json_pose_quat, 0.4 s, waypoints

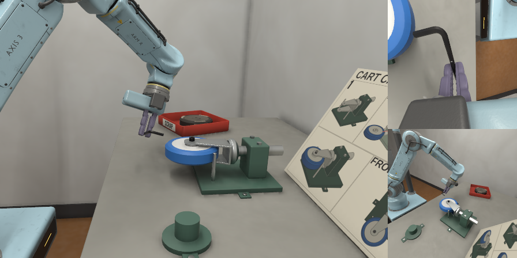R 404 253 86, -26 -40 -88, -94 -10 33, 6. Base. Camera 405 -492 305, 15 95 -27, 99 -15 4
{"arm": {"position": [0.404, 0.253, 0.086], "rotation": [0.247, 0.741, -0.624, 0.031], "gripper": 0.006}, "base": [0.000, 0.000, 0.000]}

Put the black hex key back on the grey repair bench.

{"arm": {"position": [0.397, 0.276, 0.043], "rotation": [0.049, 0.641, -0.766, 0.006], "gripper": 0.000}}
